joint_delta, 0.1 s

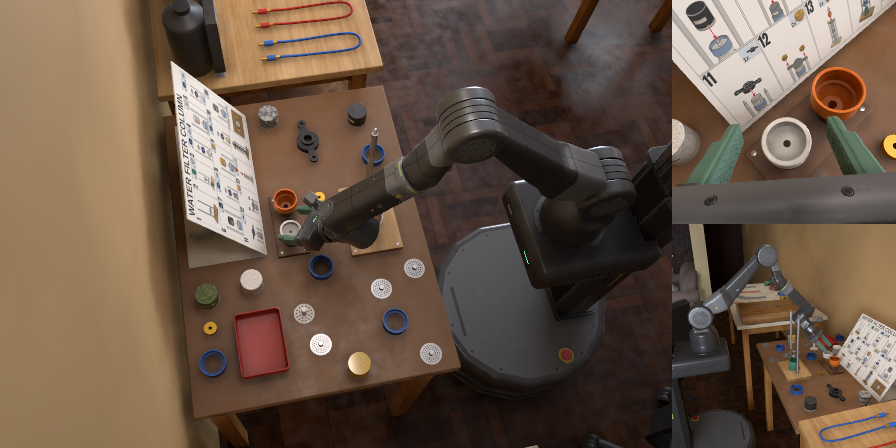R joints 3 58 77 99 -26 106, 700 -122 100, 56 -47 -68, -64 -77 0, 74. Torso joints 458. Base. Camera 768 540 1499, -11 -42 -90, -98 19 3

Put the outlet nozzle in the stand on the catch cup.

R498530488462501543500 B500500500
